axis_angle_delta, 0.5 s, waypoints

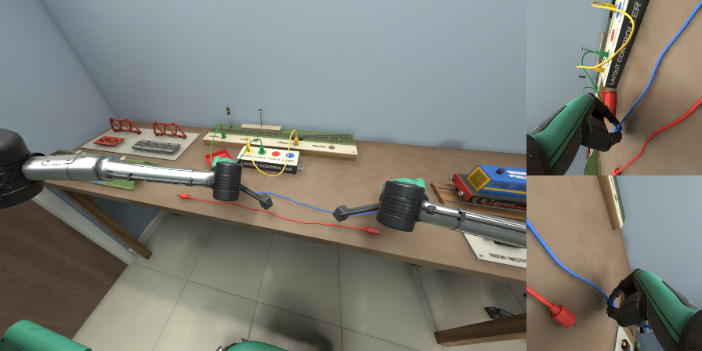R 520 -230 28, 8 -60 -80, 100 1 10, 1, tips 13 35 124, 17 58 126, 7 44 63, -10 41 57, -22 41 51. L 516 266 28, 8 61 -79, -100 0 -10, 1, tips 12 -34 125, 17 -57 126, 7 -43 65, -9 -41 57, -21 -41 52. Base. Head 15 31. Camera 185 23 416, 70 22 -68, 25 -97 -6

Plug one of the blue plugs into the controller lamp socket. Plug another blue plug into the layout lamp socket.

right position: 3.0 5.5 6.0; rotation: 0.99 0.02 -0.10 19.8; gripper: 0.1; thumb: 0.2 0.7 -0.2; index: -0.1 -0.6 -0.2; middle: 0.0 0.1 0.1; ring: 0.0 0.1 0.1; little: 0.0 0.0 0.0
left position: 4.4 -1.3 5.7; rotation: -1.00 0.01 0.10 19.5; gripper: 0.0; thumb: 0.3 -0.8 -0.2; index: 0.1 0.8 -0.2; middle: 0.0 -0.1 0.0; ring: -0.1 -0.2 0.0; little: 0.0 0.0 0.1
base: 0.0 0.0 0.0
head: -1.0 0.2
